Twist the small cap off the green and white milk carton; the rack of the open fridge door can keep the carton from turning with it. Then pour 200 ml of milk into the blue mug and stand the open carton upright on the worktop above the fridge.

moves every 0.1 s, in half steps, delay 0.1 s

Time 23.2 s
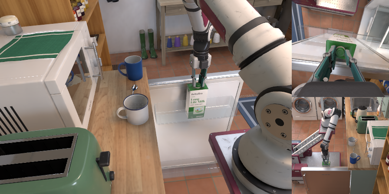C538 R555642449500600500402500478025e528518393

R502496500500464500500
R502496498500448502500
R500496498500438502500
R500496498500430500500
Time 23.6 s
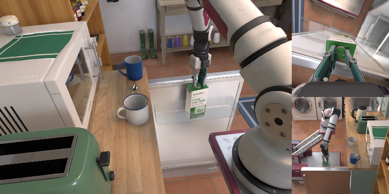C538 R555642449500600500413500451025e532516393

R498496500500422500500
R500496498500418502500
R500496500500410502500
R500496498500402502500
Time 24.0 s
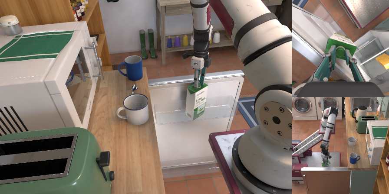C538 R555642449501600500447500415025e536514394

R500496498500396502500e550486504
R500496498500396502500
R500494500500394502500
R500494500500396502500
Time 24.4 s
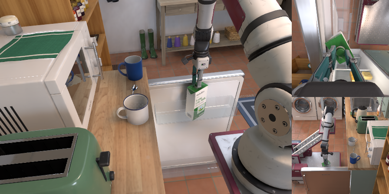C538 R555642449500600500530500405025e548511395

R500494500500396500500
R500494500500396500500
R502494500500396502500
R502494500500398502500e552498504
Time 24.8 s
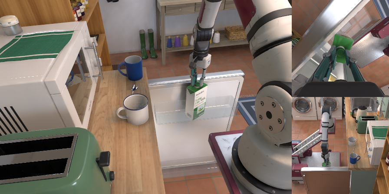C538 R555641449500600500589500454025e556510396

R500494500500396500500
R500494500502396500500
R500494498502396500500
R502494500502394502500
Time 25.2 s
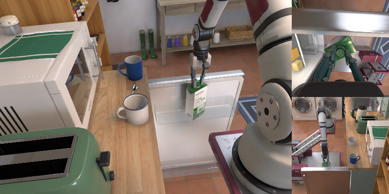C538 R555641449500600499595500531025e566510397

R500494500502396502500
R500494500502396500500
R500494500502396500500e544508500
R500494500502394500500
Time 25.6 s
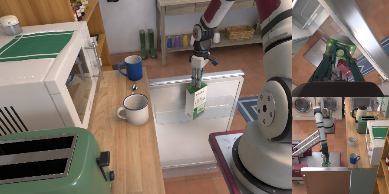C538 R555641449500600499545500590025e575512397

R502494500502396502500
R500494500502396502500
R500494500502396500500
R500494500502396500500e544514500
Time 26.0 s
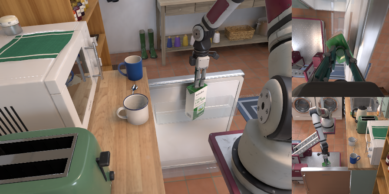C538 R555641449500600499468501595025e584515398

R500492498502396500500
R502492498502396502500
R500494498502396500500
R502498498500396500500e540526500
